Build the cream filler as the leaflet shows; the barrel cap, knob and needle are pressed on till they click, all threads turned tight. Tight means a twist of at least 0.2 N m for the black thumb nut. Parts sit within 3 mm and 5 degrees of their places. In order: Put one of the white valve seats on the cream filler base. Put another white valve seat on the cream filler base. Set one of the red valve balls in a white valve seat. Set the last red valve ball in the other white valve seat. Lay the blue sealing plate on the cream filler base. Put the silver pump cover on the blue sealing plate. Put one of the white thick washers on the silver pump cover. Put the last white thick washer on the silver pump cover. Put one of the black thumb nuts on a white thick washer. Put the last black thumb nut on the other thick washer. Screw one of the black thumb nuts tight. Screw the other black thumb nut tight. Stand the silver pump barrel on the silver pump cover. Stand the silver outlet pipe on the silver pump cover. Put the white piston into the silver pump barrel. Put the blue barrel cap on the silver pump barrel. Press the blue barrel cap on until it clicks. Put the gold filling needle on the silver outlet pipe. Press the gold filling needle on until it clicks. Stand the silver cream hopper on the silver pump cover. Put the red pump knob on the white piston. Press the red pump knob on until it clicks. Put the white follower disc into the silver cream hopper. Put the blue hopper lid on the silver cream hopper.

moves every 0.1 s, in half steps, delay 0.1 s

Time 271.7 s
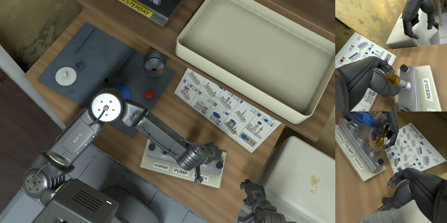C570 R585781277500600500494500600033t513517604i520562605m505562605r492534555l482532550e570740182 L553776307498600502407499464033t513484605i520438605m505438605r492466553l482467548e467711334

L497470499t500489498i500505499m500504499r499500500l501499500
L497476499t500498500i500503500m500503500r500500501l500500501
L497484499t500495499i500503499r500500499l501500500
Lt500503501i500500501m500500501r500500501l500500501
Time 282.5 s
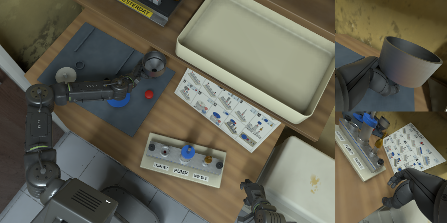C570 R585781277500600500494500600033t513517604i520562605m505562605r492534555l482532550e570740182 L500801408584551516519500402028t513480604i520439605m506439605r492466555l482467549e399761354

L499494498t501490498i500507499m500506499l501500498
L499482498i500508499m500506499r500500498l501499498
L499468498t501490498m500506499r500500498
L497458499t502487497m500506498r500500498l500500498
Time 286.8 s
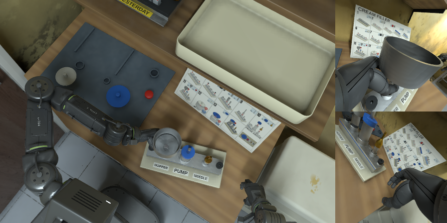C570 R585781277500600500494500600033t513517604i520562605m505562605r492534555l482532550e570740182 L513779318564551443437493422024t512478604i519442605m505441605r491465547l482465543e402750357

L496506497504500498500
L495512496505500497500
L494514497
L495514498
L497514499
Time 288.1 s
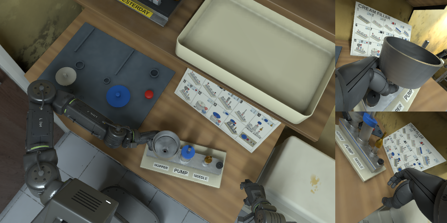C570 R585781277500600500494500600033t513517604i520562605m505562605r492534555l482532550e570740182 L512786318565552445437496422024t512478604i519442605m505441605r491465547l482465543e402756356

Lt502491498i500504499m500504499
L496496500t499500500i500501500m500501500
Lt500501500i500499500m500499500
L494496501t500501500i500498500m500498500
Lt501501500i500498500m500498500
L493496504t501502500i500498500m500497500
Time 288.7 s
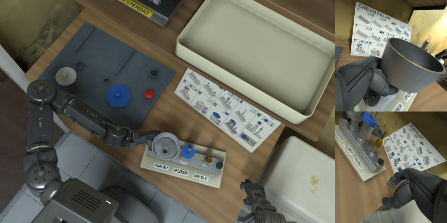C570 R585781277500600500494500600033t513517604i520562605m505562605r492534555l482532550e570740182 L512785318565552445437496422029t511481604i519439605m505440605r491465547l482465543e401755356

L477492517t502508500i500493500m500493500r500500502l500500502
L457488534t502509500i500492500r500501503l500501503
L436484554501500502500i500493500r500501506l500501505
L426482566505500504500t500502500i500498500
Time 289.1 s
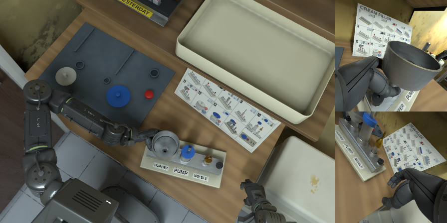C570 R585781277500600500494500600033t513517604i520562605m505562605r492534555l482532550e570740182 L510784320565552445437496422042t512488604i519433606m505434605r491465549l482466544e397754355

L438486576512500514500i500501500e432432479
L459492580521500523500m500499500r500500502l500500501
L477498585527500531500l500500501
L487502586532502535500t500501500i501500500m500499500r500500502
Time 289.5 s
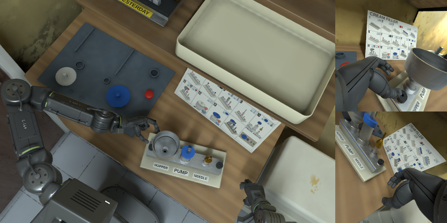C570 R585781277500600500494500600033t513517604i520562605m505562605r492534555l482532550e570740182 L499783334560561449437496422046t513490604i519431606m505432605r491466554l481466548e385741352

L489504587533502537500l501500501
L491506586534502539500i500499500m500499500
L495506584534502539500t500501500
L497508585534500539500t500501500i500499500m500498500l500501501
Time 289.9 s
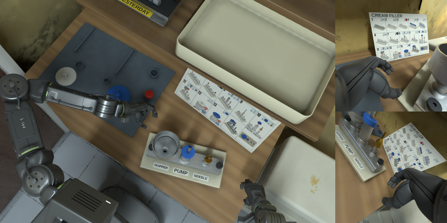C570 R585781277500600500494500600033t513517604i520562605m505562605r492534555l482532550e570740182 L497784349545581462437498422047t513491604i520431606m505431605r491466555l482466549e389734353

L499510584533500537500
L499512584533500537500t500501500i500499500e554466512
L499514584533500537500t500501500
L499514584533500537500t500501500i500499500
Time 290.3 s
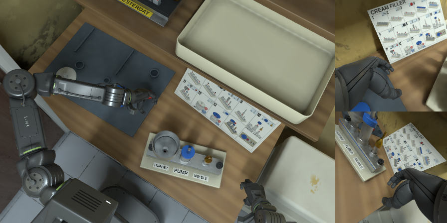C570 R585781277500600500494500600033t513517604i520562605m505562605r492534555l482532550e570740182 L496787364526594478437499422049t512491604i520430606m505429605r491466555l482467550e397728355

L498518582533502537500
L498522578532502535500
L499534557526500527500
L500544534517500516500
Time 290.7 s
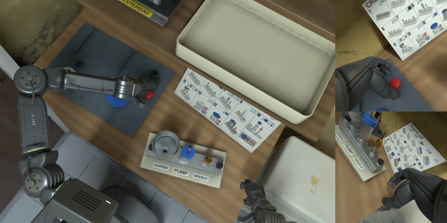C570 R585781277500600500494500600033t513517604i520562605m505562605r492534555l482532550e570740182 L496790379505600495437499423050t512492604i520429606m505429605r491466555l482467550e406726357

L499538514
hold
hold
hold
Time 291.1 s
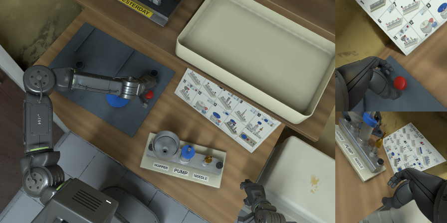C570 R585781277500600500494500600033t513517604i520562605m505562605r492534555l482532550e570740182 L496796382500600500437500423050t512492604i520429606m505429605r491466555l482467550e408728357

hold
L496514497e507500501
L496530497498498501500t500499500i500502500m500501500
L496540497t500494500m500502500l501500499
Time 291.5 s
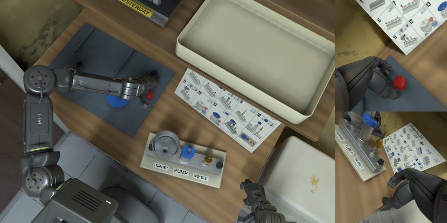C570 R585781277500600500494500600033t513517604i520562605m505562605r492534555l482532550e570740182 L495798382500600500437500423050t512492604i520430606m505429605r491466555l482467550e409728357

L496538497t500497500l501500500
L497526499t500493500i500506500m500507500
L496516497t500491500i500511500m500511500
Lt500495500i500502500m500502500
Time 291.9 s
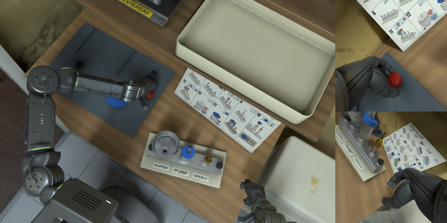C570 R585781277500600500494500600033t513517604i520562605m505562605r492534555l482532550e570740182 L495803382500600500437500422035t513484604i520436606m505437605r491466555l482467550e410730358

Lt500501500i500502500m500501500
Lt500497499i500503499m500502499
Lt501490498i499508499m500507499r500500498l500500498
Lt501483496i499510498m500509498
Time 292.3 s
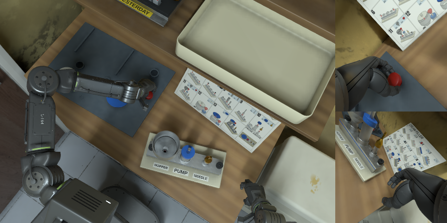C570 R585781277500600500494500600033t513517604i520562605m505562605r492534555l482532550e570740182 L495804381500600500437500422031t513483604i520439605m505439605r491466555l482467550e410731358

Lt501483496m500508498r500500497l501500498
L501484497t501482496i499510498m500508498l501500498
L503460492r500500498
L512434476500502500500t502483496r500500498l500500498
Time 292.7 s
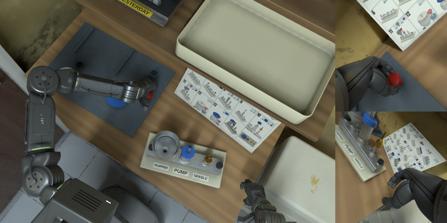C570 R585781277500600500494500600033t513517604i520562605m505562605r492534555l482532550e570740182 L496802381500600500437500422029t512482604i520440605m505440605r491466552l483467547e410730358

L528418449500504500500r500500498l500500498e512456493
L542410426500506500500e528450492
L551408412500508500500r500500498l500499498e536446490
L553410407500508500500e545446487
